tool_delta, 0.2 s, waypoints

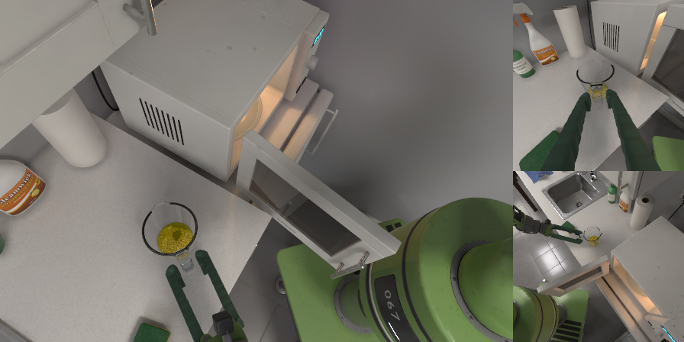R -60 679 97, -40 61 68, 86 -1 51, 42. Camera 1678, 11 89 44, 99 -12 0

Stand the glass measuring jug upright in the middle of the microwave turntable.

R500500520500499503500
